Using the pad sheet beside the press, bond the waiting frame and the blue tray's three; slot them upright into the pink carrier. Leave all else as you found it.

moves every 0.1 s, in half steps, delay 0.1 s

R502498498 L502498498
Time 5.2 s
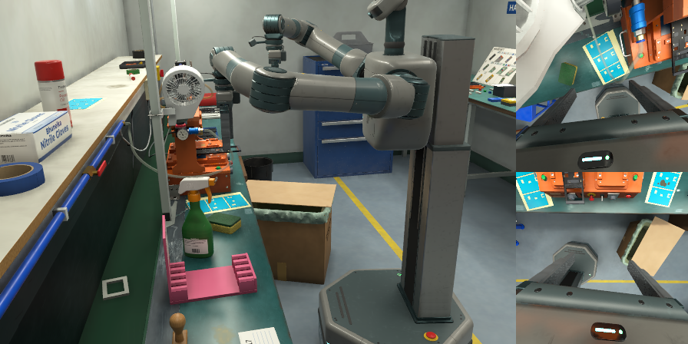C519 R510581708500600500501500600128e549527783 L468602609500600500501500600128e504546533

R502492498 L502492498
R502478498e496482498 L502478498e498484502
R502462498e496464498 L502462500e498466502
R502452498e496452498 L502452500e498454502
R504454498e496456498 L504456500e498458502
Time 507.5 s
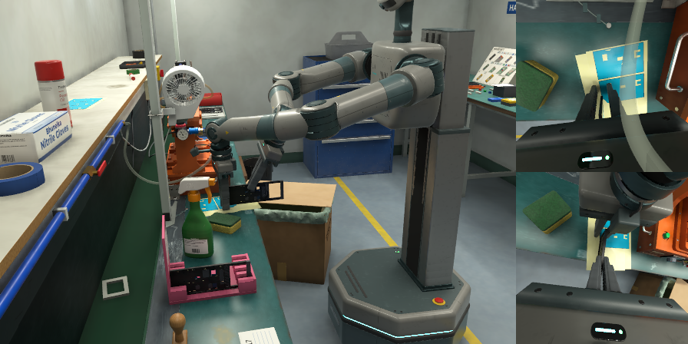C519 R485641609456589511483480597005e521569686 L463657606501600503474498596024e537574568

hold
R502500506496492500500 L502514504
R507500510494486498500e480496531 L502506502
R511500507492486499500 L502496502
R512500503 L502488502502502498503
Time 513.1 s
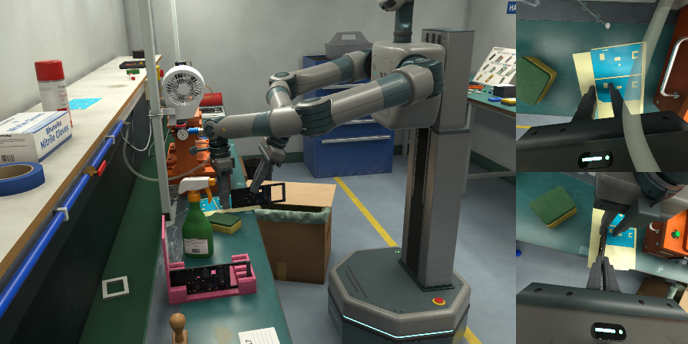C519 R487643610456590502477487596005e517571693 L463656609504600496469505595033e534573573

hold
hold
hold
hold
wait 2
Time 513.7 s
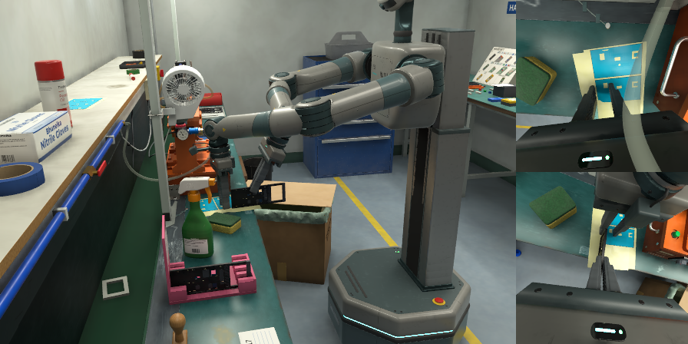C519 R487643610456590502477487596005e517571693 L463656609504600496469505595033e534573573

hold
hold
hold
hold
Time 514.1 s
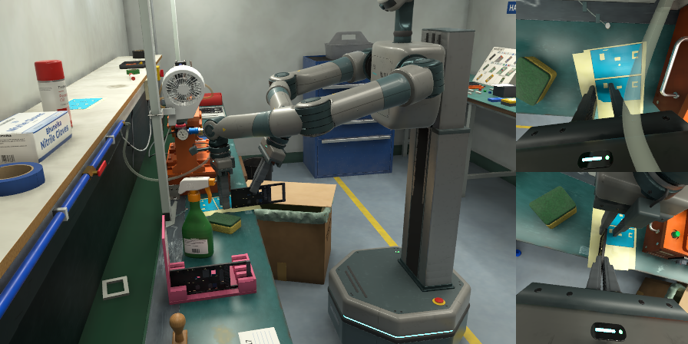C519 R487643610456590502477487596005e517571693 L463656609504600496469505595033e534573573

hold
hold
hold
hold
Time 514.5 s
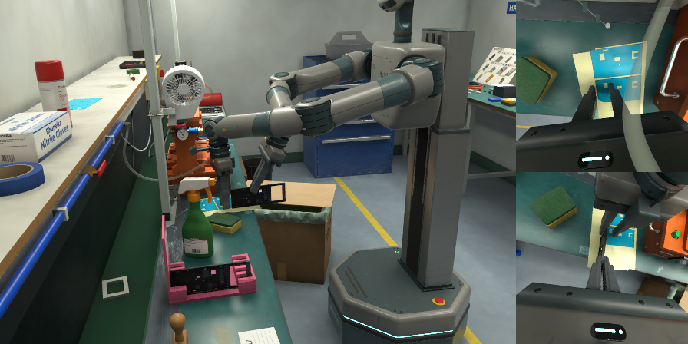C519 R487643610456590502477487596005e517571693 L463656609504600496469505595033e534573573

hold
hold
hold
hold
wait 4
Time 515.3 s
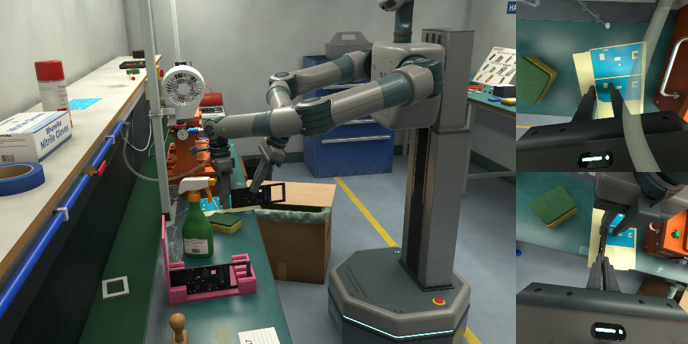C519 R487643610456590502477487596005e517571693 L463656609504600496469505595033e534573573

hold
hold
hold
hold
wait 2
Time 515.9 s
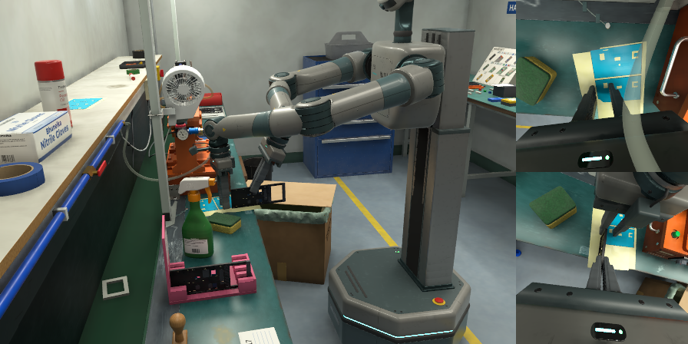C519 R487643610456590502477487596005e517571693 L463656609504600496469505595033e534573573

hold
hold
hold
hold
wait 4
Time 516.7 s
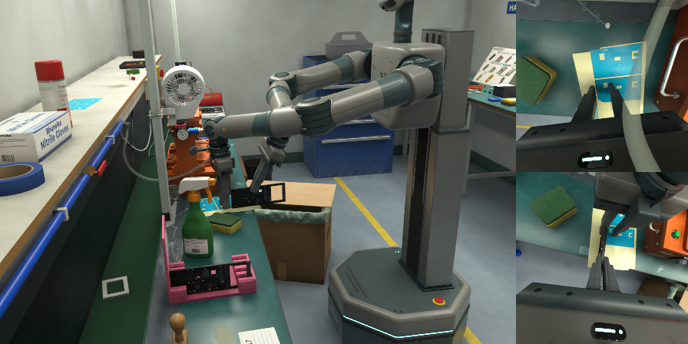C519 R487643610456590502477487596005e517571693 L463656609504600496469505595033e534573573

hold
hold
hold
hold
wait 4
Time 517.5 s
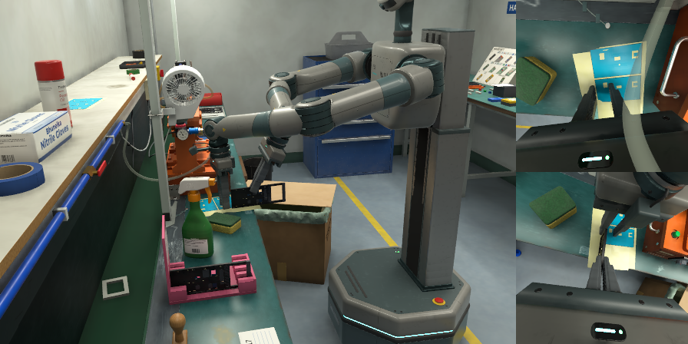C519 R487643610456590502477487596005e517571693 L463656609504600496469505595033e534573573

hold
hold
hold
hold
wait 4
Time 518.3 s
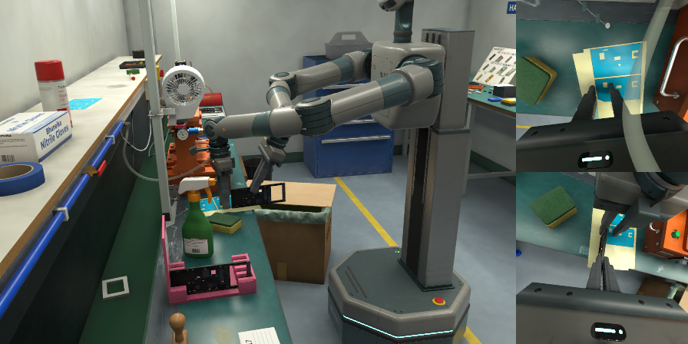C519 R487643610456590502477487596005e517571693 L463656609504600496469505595033e534573573

hold
hold
hold
hold
hold
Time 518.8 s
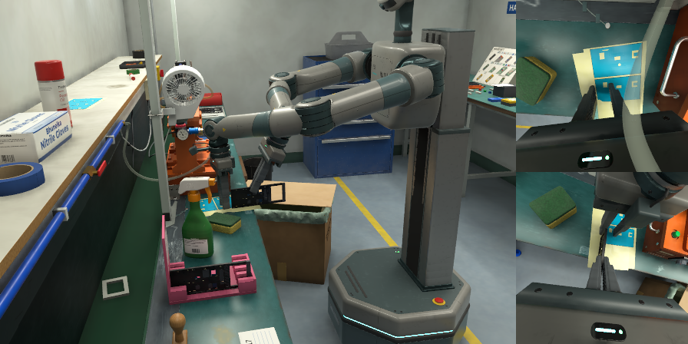C519 R487643610456590502477487596005e517571693 L463656609504600496469505595033e534573573

hold
hold
hold
hold
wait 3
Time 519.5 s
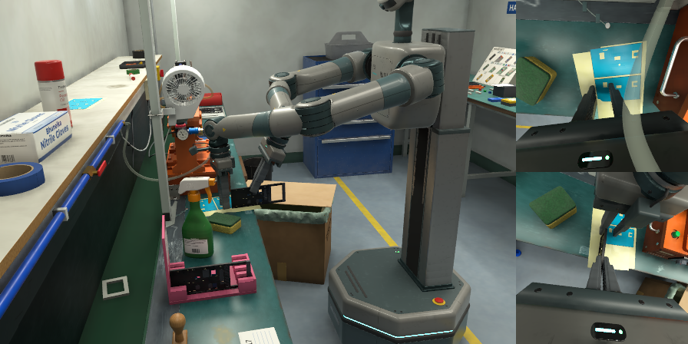C519 R487643610456590502477487596005e517571693 L463656609504600496469505595033e534573573

hold
hold
hold
hold
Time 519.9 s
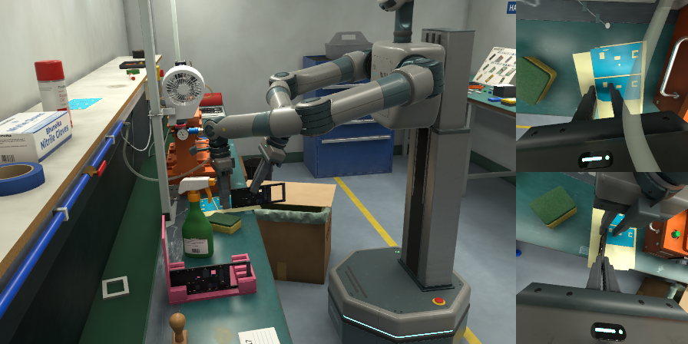C519 R487643610456590502477487596005e517571693 L463656609504600496469505595033e534573573

hold
hold
hold
hold
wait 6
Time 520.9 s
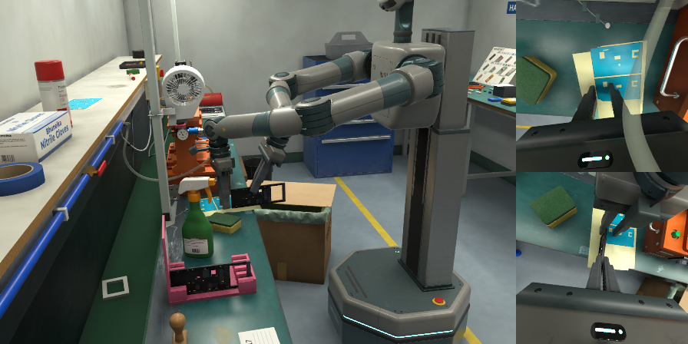C519 R487643610456590502477487596005e517571693 L463656609504600496469505595033e534573573

hold
hold
hold
hold
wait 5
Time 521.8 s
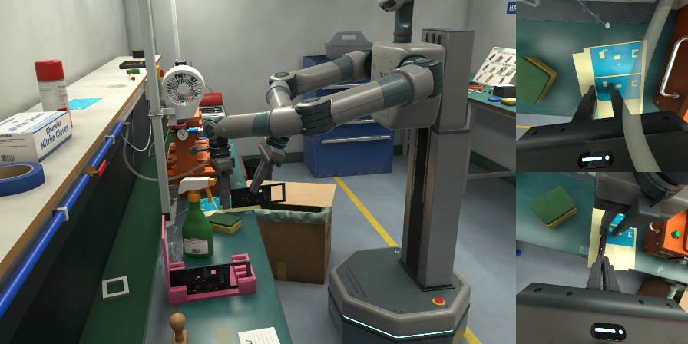C519 R487643610456590502477487596005e517571693 L463656609504600496469505595033e534573573

hold
hold
hold
hold
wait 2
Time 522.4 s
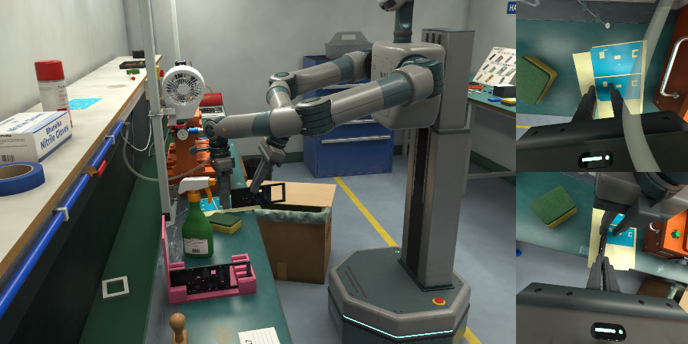C519 R487643610456590502477487596005e517571693 L463656609504600496469505595033e534573573

hold
hold
hold
hold
hold
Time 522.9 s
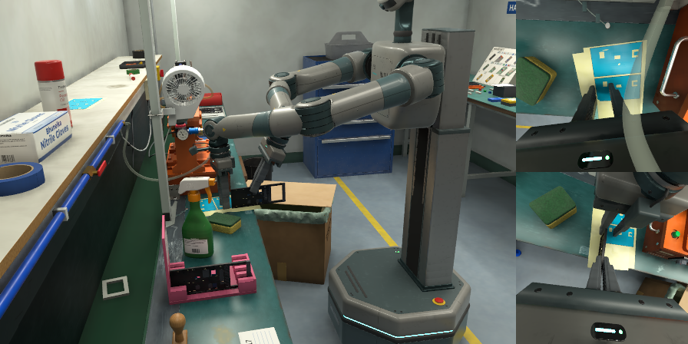C519 R487643610456590502477487596005e517571693 L463656609504600496469505595033e534573573

hold
hold
hold
hold
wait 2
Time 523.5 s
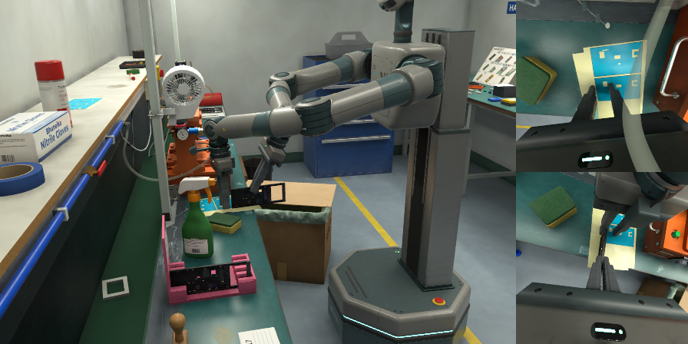C519 R487643610456590502477487596005e517571693 L463656609504600496469505595033e534573573

hold
hold
hold
hold
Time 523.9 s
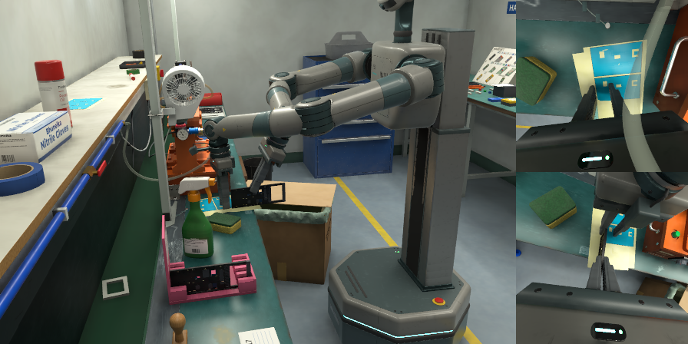C519 R487643610456590502477487596005e517571693 L463656609504600496469505595033e534573573

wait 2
R494496498502502496500
R489490493501504492500
hold
R496494494
R500500500
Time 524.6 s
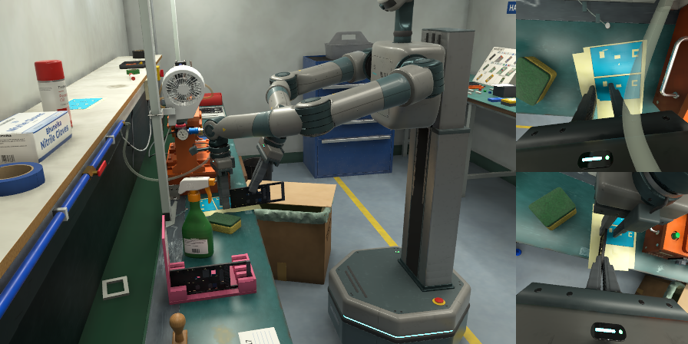C519 R486643609459591503478487597005e518570691 L463656609504600496469505595033e534573573

R500504502
R498506504
R497504508
R497502510
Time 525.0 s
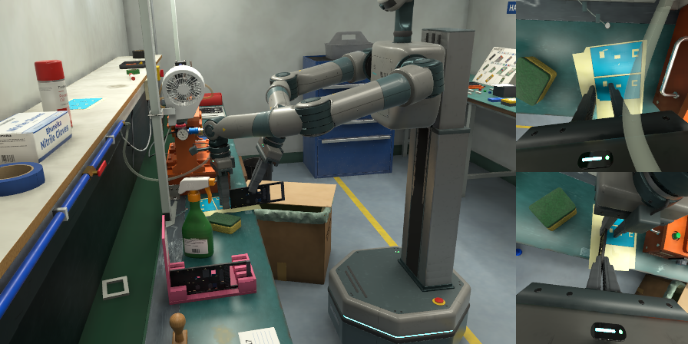C519 R486643609460591503478487597005e518570691 L463656609504600496469505595033e534573573

R497500512
R497496512504500500500
R497492510
R497488508508502499500
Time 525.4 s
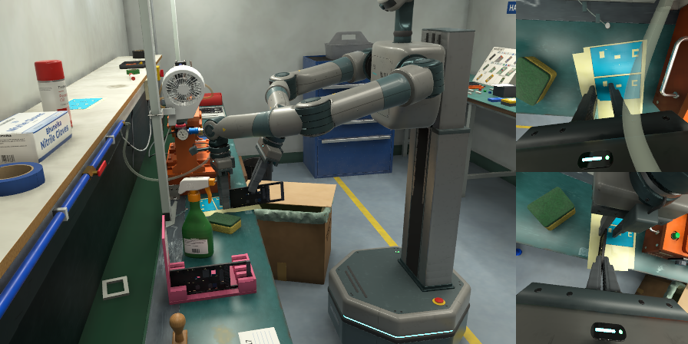C519 R485643610459591503478487597005e518571692 L463656609504600496469505595033e534573573

R494488506508502501500
R492488505
R490490507506502502500
R488490507
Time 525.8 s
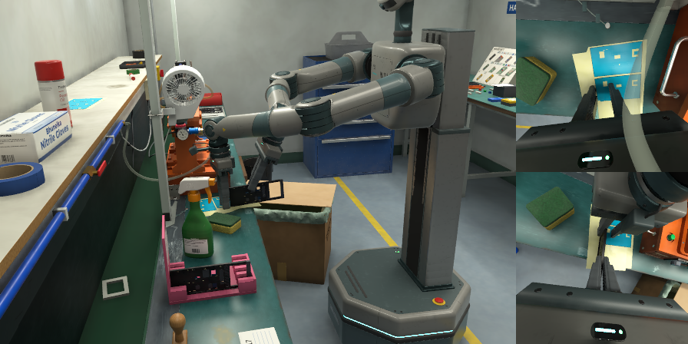C519 R485641610460591506477484596005e518569691 L463656609504600496469505595033e534573573

R488490507 L502522506
R488492507
hold
hold
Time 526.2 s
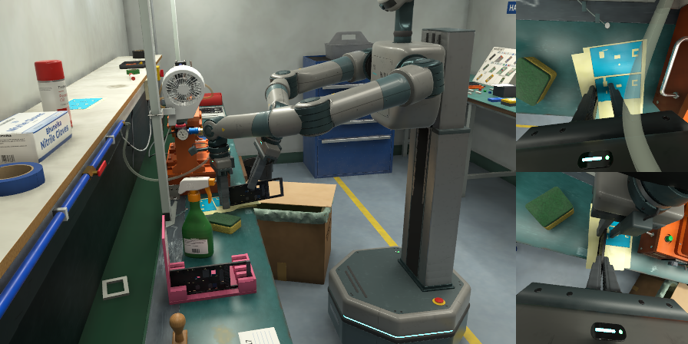C519 R485640610461592507477483596005e518569690 L463656609505600496470505595032e534573574

hold
hold
hold
hold
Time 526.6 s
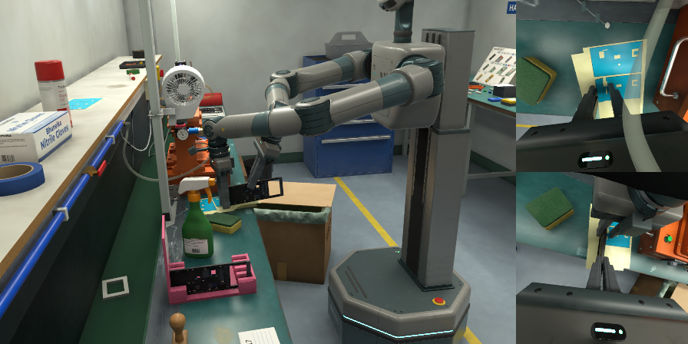C519 R485640610461592507477483596005e518568690 L463656609505600496469505595032e533573574

hold
hold
hold
hold
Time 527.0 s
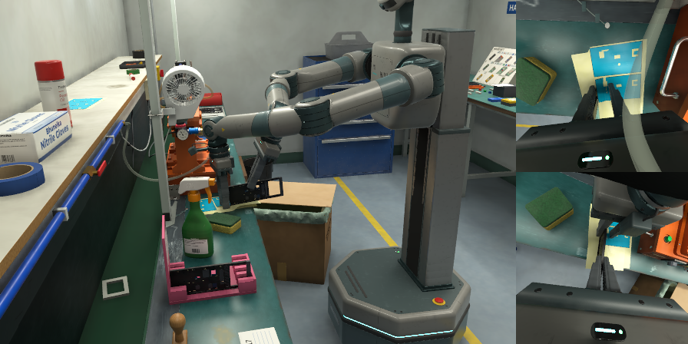C519 R485640611461592507477483596005e518568690 L463656609505600496470505595032e533573574

hold
hold
hold
hold
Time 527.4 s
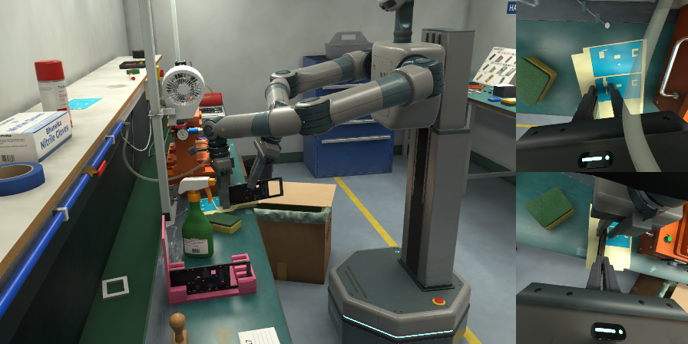C519 R485640611461592507477483596005e518568690 L463656609505600496470505595032e533573574

hold
hold
hold
hold
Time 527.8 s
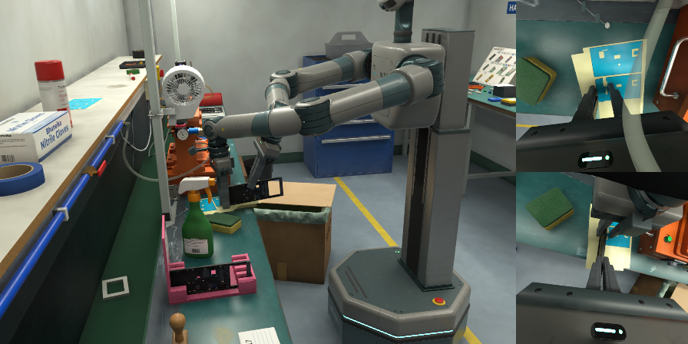C519 R485640611461592507477483596005e518568690 L463656609505600496470505595032e533573574

hold
hold
hold
hold
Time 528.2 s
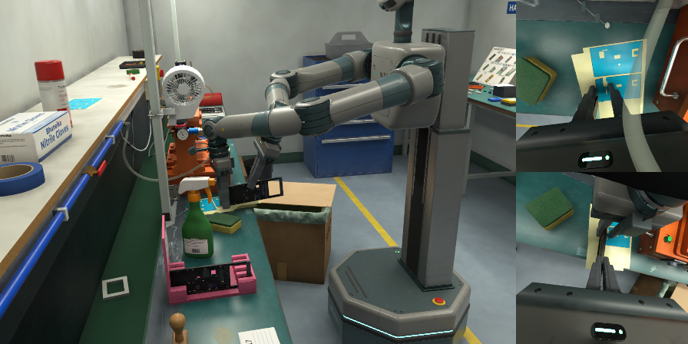C519 R485640611461592507477483596005e518568690 L463656609505600496470505595032e533573574

hold
hold
hold
hold
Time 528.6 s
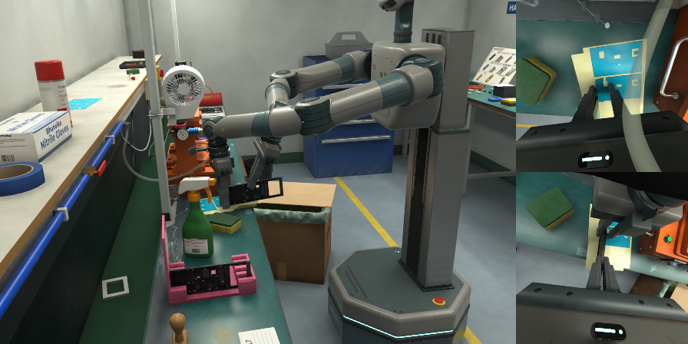C519 R485640611461592507477483596005e518568690 L463656609505600496470505595032e533573574

hold
hold
R490498505500502504500
hold
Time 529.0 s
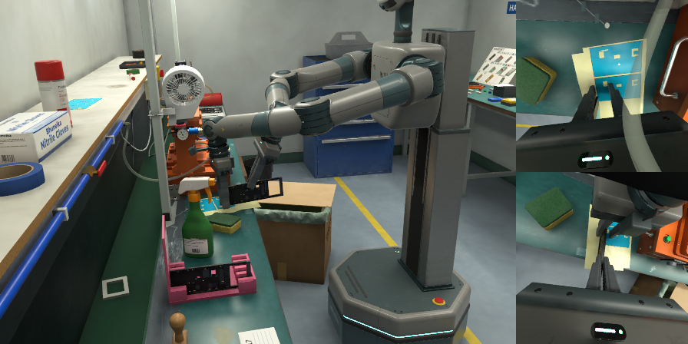C519 R484640611460592507477482596005e519568690 L463656609505600496470505595032e533573574

hold
hold
hold
hold
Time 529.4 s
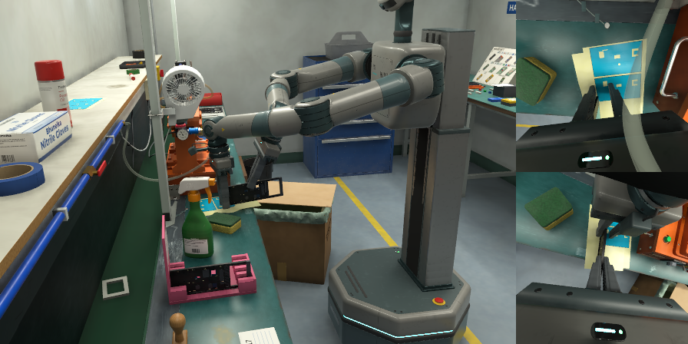C519 R484640611460591507477482596005e518568690 L463656609505600496470505595032e533573574

hold
hold
hold
hold
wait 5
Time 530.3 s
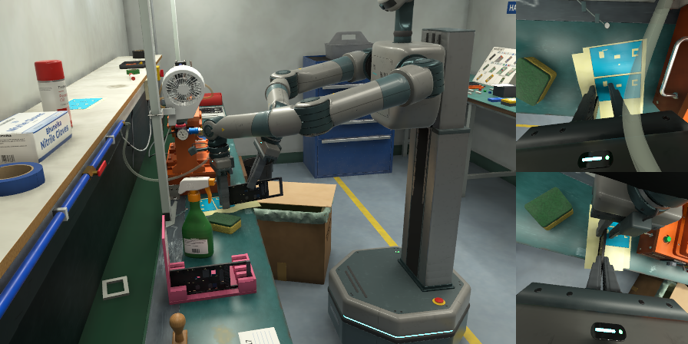C519 R484640611460591507477482596005e518568690 L463656609505600496470505595032e533573574

hold
hold
hold
hold
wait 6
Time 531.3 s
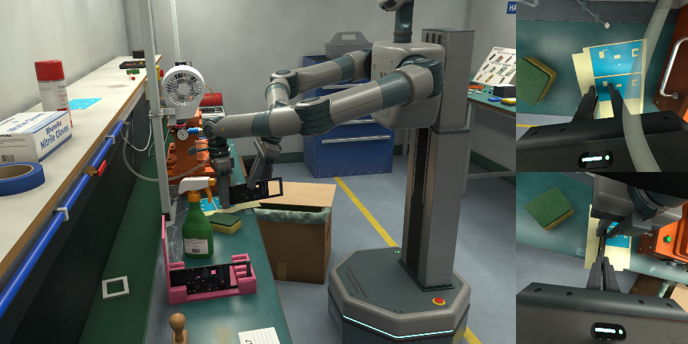C519 R484640611460591507477482596005e518568690 L463656609505600496470505595032e533573574

hold
hold
hold
hold
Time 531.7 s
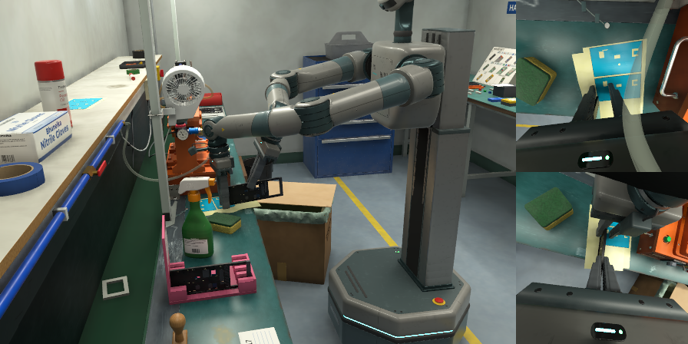C519 R484640611460591507477482596005e518568690 L463656609505600496470505595032e533573574

hold
hold
hold
hold
hold
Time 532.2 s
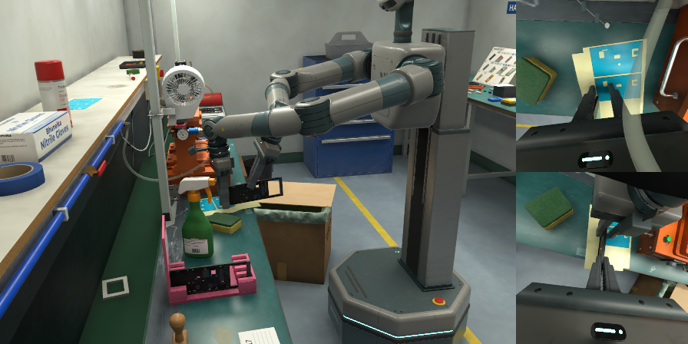C519 R484640611460591507477482596005e518568690 L463656609505600496470505595032e533573574

hold
hold
R500498498
R508498493498500504500
R507502491494500502500
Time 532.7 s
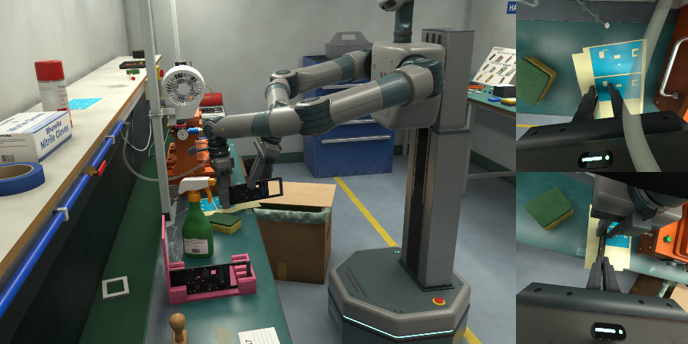C519 R484640611460591507477482596005e519568690 L463656609505600496470505595032e533573574

R508504493490500501500e495502508
hold
hold
hold
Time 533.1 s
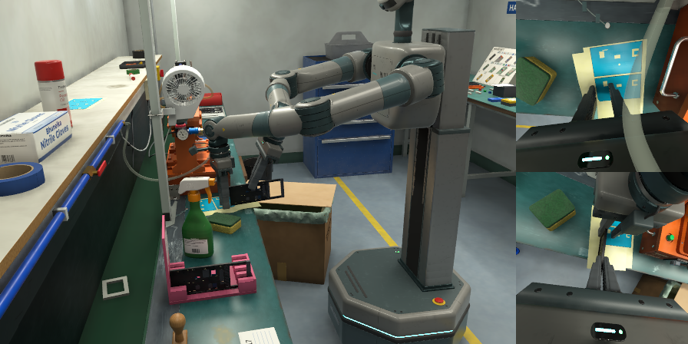C519 R486640609459591504478485596005e518568691 L463656609504600496469505595032e534573573

R500500500
hold
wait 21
R500500502
R504506502498500498500
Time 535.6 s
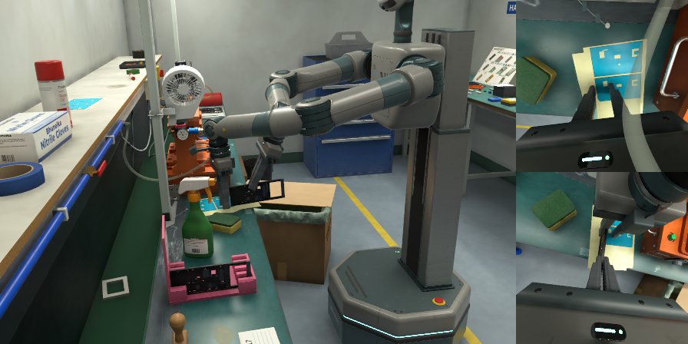C519 R486640609460591504478486596005e518568691 L463656609504600496469505595032e534573573

R506510502
R508514503
R506514504
R504512506
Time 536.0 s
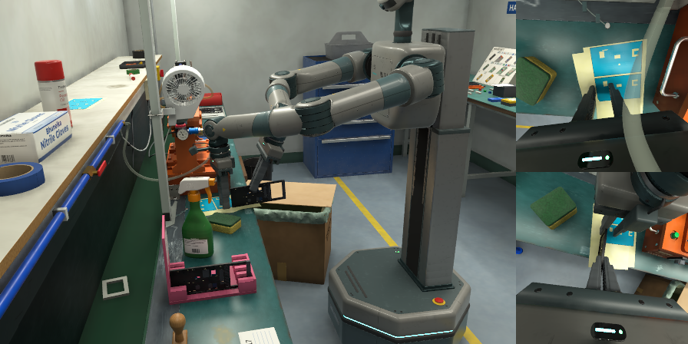C519 R487642609460592503477487597005e518569692 L463656609504600496469505595032e534573573

R501506508
R497502512
R495502514502500498500
R497498510504500498500
